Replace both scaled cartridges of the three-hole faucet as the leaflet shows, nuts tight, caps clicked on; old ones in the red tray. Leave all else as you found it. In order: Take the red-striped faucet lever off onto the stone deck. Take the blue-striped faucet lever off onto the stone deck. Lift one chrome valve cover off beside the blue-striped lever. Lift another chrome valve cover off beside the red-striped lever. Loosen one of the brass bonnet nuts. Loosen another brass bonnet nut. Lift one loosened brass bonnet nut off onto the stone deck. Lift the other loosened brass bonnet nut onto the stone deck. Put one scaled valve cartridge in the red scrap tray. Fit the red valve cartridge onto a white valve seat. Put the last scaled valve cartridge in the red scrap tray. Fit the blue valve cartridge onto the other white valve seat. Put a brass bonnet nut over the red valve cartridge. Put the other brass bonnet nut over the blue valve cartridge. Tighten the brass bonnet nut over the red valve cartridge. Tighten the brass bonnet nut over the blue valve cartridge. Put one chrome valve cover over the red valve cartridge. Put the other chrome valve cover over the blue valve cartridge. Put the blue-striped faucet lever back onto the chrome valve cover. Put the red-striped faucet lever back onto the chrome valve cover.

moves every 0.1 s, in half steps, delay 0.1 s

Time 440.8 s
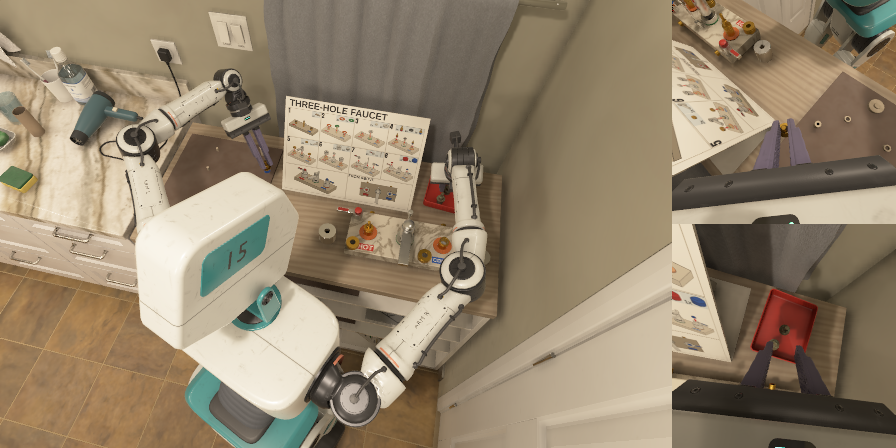C560 R585756426516592535599483499040e564693328 L449751442531586460421500439014e378690413

R528486463485424473500 L576488426500486500500
R528486463485424473500 L579490429500486500500
R528486463485424473500 L583490434500484500500
R527486465485424473500 L587488439500484500500
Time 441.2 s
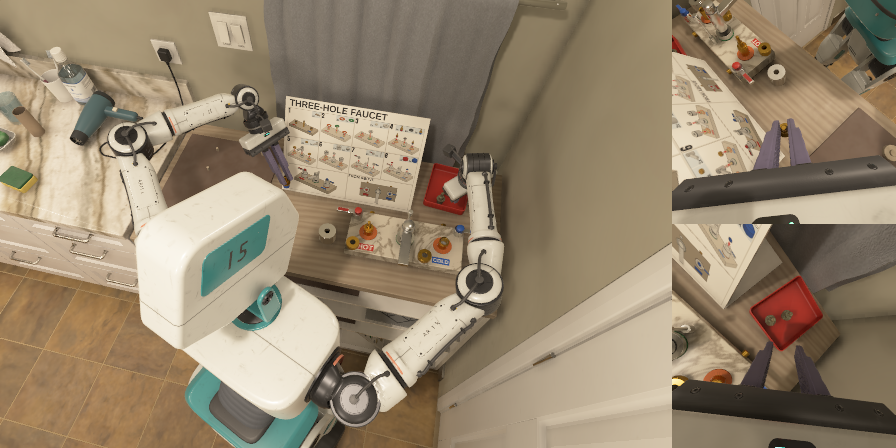C560 R591752418515593533577468555040e570692321 L466749427534587465428500430014e378686412

R524488465487428474500 L590488442500486500500
R523490467488436477500e516490472 L594488447500486500500
R518492476491452483500 L595486453500484500500e558468507
R510494487494470490500 L598486456501484498500e564466504
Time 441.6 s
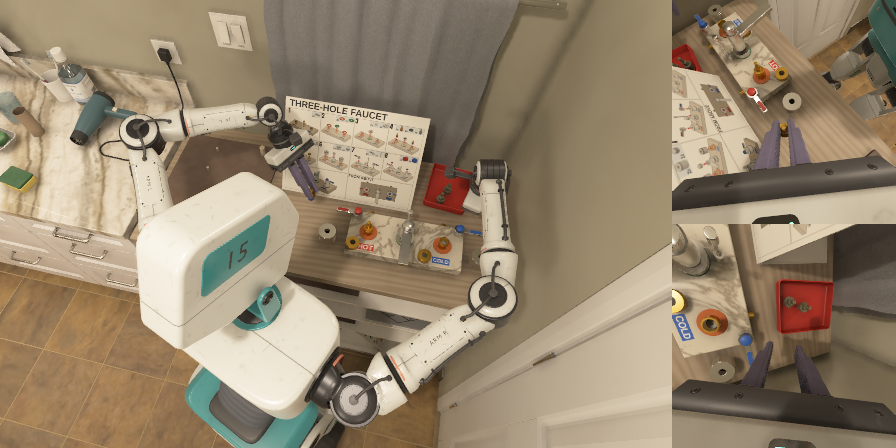C560 R596750411515593532536464586040e573690315 L486746415537588469437499422014e390680414

R504498493497486496500 L599488462501484498500e571470503
L601490467499486497500e578474500
R502500501500500500500 L602488470499486497500e583476496
L602488473501484498500
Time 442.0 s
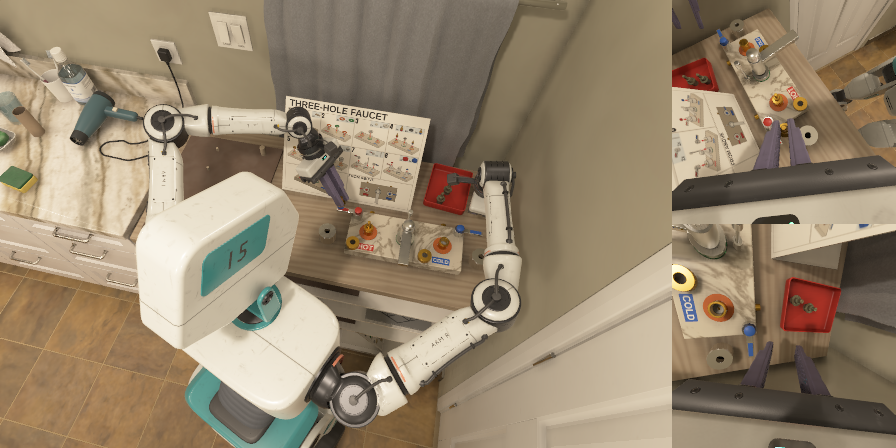C560 R596750410515593532530465589040e574690315 L508743407541587473446500416014e407674414

L602488473501484498500
L602488473501484498500
L602488473499484497500
L602486473499486497500
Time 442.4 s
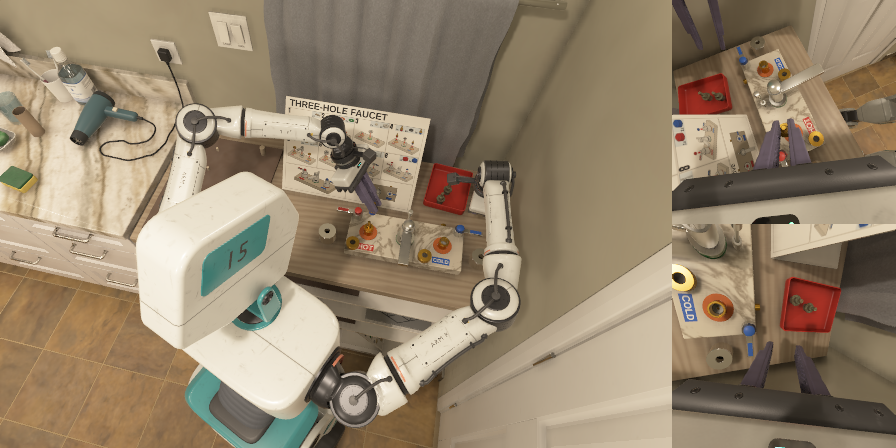C560 R596750411515593532530465589040e573690315 L531741400544587478456500410014e427671409

L602486473500486496500
L602488473500484496500
L602488473499484497500
L604488474501484498500
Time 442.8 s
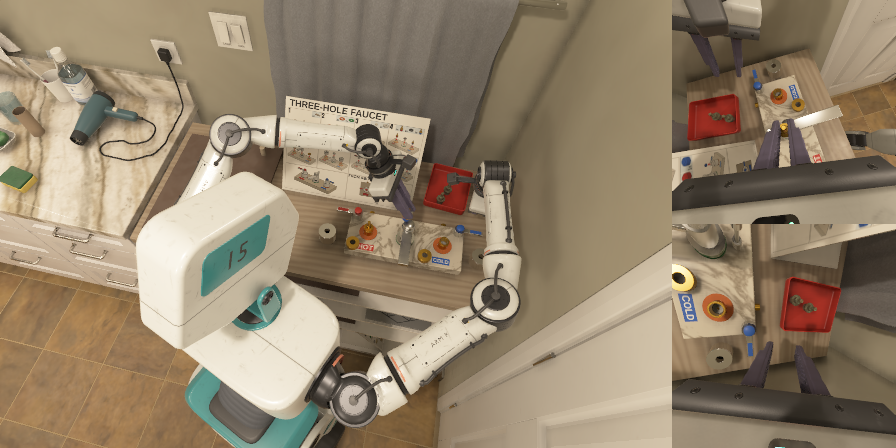C560 R596750411515593532530465589040e573690315 L554738394547586483467499406014e447672400

L603498475502486497500
L597514474500486496500
L574544482500488496500
L550570489500492496500
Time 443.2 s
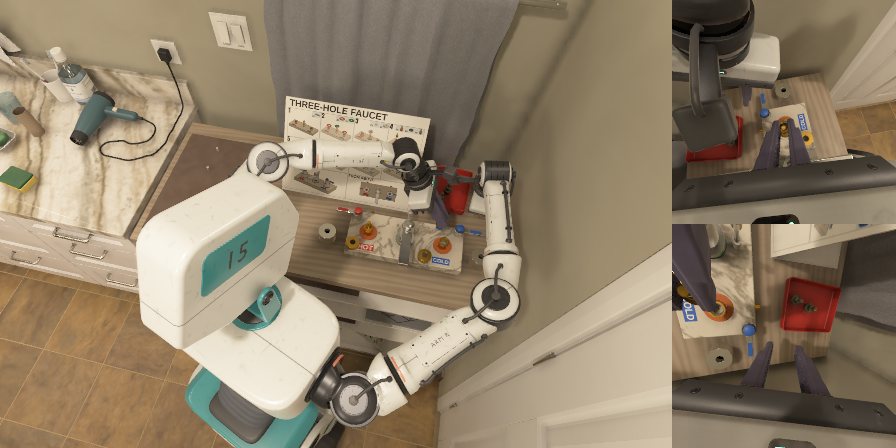C560 R596750410515593532530465588040e573690315 L574742388550586488476500403014e466680388

L524566498
L508546502
R498500499 L501522503
hold
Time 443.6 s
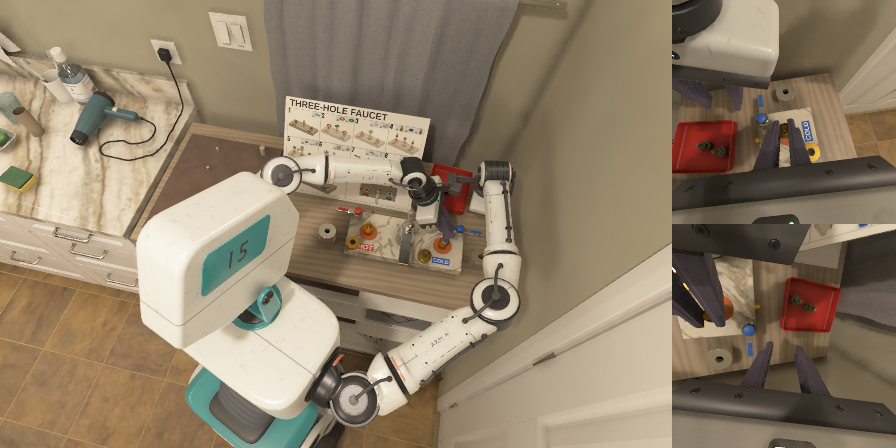C560 R596750411515593532530465589040e574690315 L577752387551585488478500403014e468686387

hold
hold
L499508502
L499516502
L500520500
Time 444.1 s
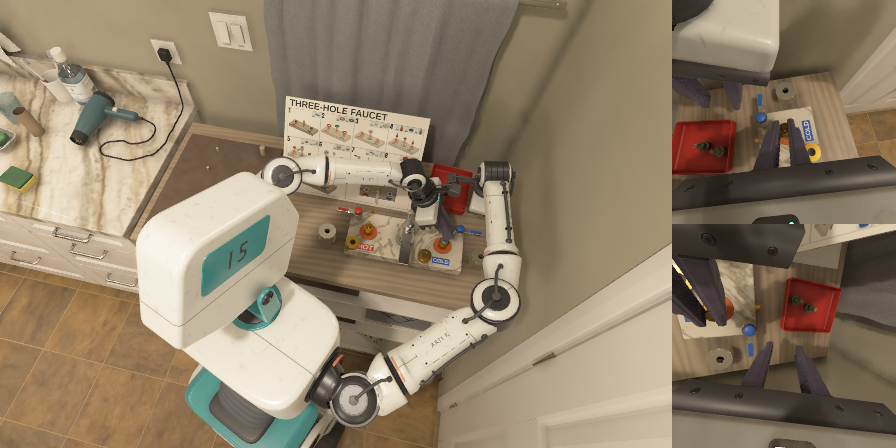C560 R596750410515593532530465588040e574690315 L577754387551585488478500403014e468687388

L500520500
L500522500
L500522500
L500520500
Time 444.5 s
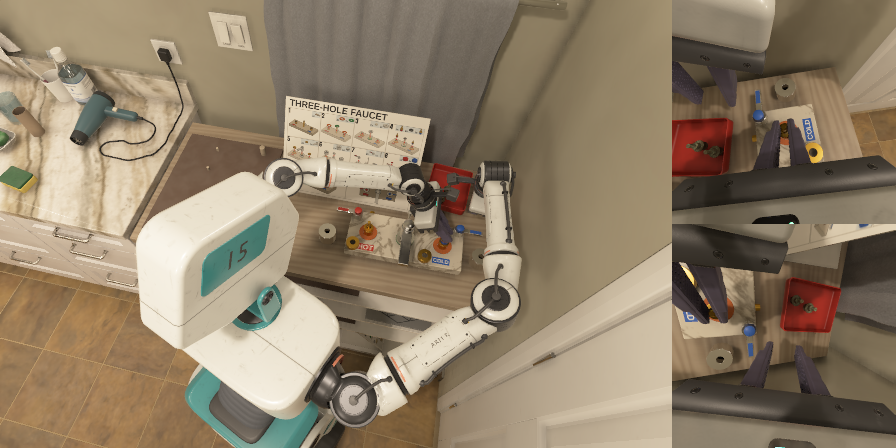C560 R596750410515593532530465588040e574690315 L577759387551585488478500403014e469689388

L500518500
hold
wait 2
R500500500500500500517 L498504499499500502540
L498504499499500502540
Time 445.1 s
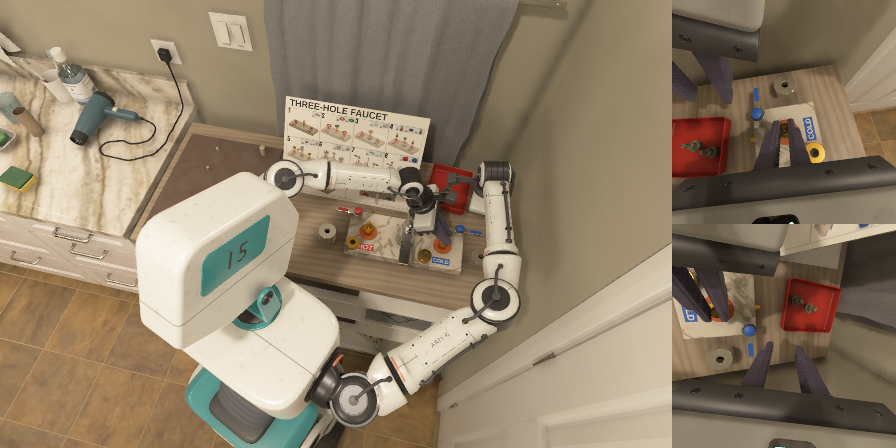C560 R596750410515593532530465588040e574690314 L577761387551585488478500403014e469690388

R502500501 L498504499500500500540
L498504499500500500540
L500502500499500502538
hold
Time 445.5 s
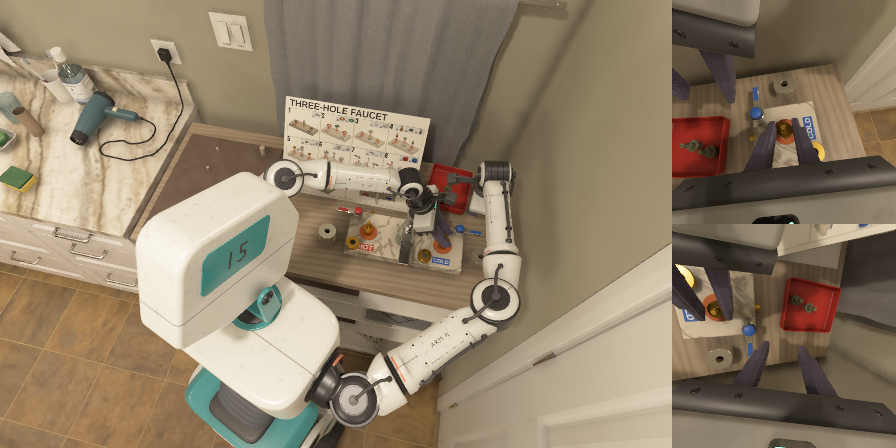C560 R596750411515593532530465589057e574690315 L577761387551585488478500403050e469690388

L501500498
hold
L500490500
L500474500
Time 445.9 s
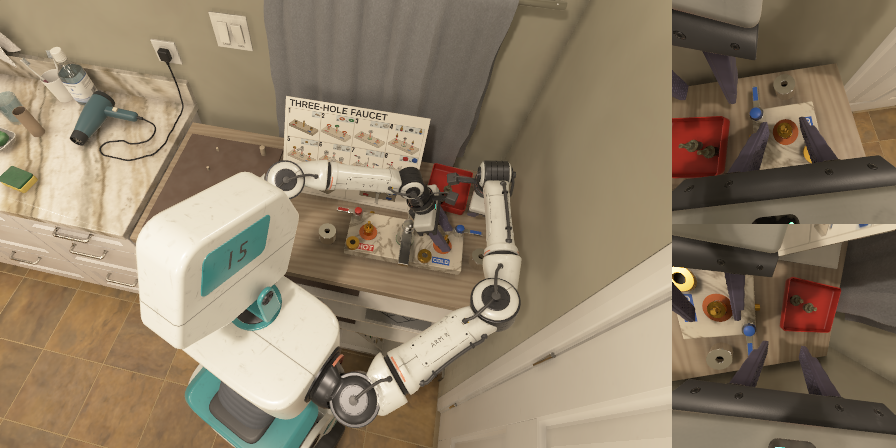C560 R596750411515593532530465588057e573690315 L577761387551585488478499403056e469690388

R494500494497498501500 L497450501503502499500
R483502486494494499500 L490424501506504501500
R467506470489486499500 L462428502515522506500
R446510449484476500500 L424462501527548513500
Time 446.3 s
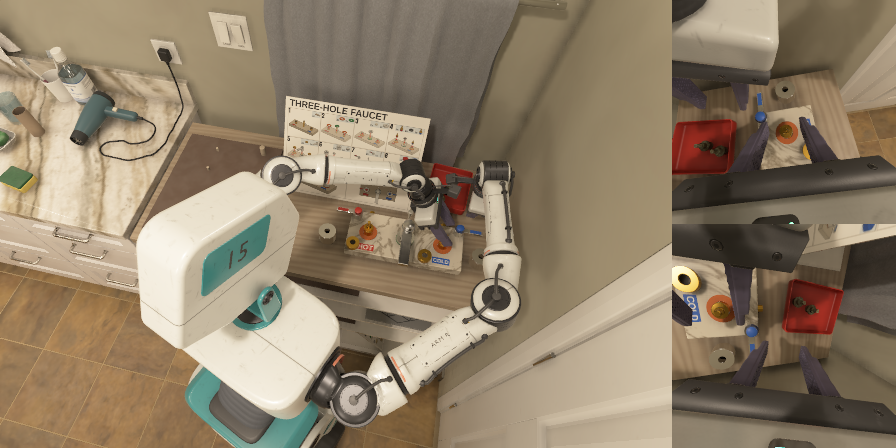C560 R593750408514594530527467591057e574689313 L575748387550586489474503403056e466681388

R430510438478468502500 L398492502536564518500
R422510431476464502500e508486477 L388502504536572518500
R419512427475464504500e505486482 L384504502532576520500
R419514424474464506500e505494487 L383504503531578522500
